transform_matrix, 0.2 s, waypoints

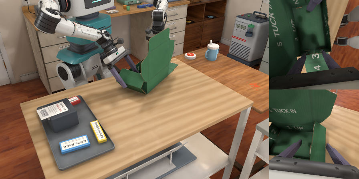R 468 -137 64, 57 13 -81, 5 -99 -13, 110. L 472 112 81, 1 0 -100, -100 -4 -1, 73. Base. Camera 1142 -991 695, -51 67 -54, 80 60 -1
right matrix: 0.822 0.053 0.567 0.468 -0.029 -0.990 0.135 -0.137 0.569 -0.127 -0.813 0.064; gripper: 0.110
left matrix: 0.039 -0.999 0.009 0.472 -0.999 -0.039 -0.001 0.112 0.002 -0.009 -1.000 0.081; gripper: 0.073
base: 0.000 0.000 0.000

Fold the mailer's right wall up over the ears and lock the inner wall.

right matrix: 0.831 0.056 0.554 0.469 -0.125 -0.951 0.283 -0.143 0.543 -0.304 -0.783 0.092
left matrix: 0.038 -0.999 -0.001 0.470 -0.999 -0.038 -0.001 0.108 0.001 0.001 -1.000 0.070; gripper: 0.074
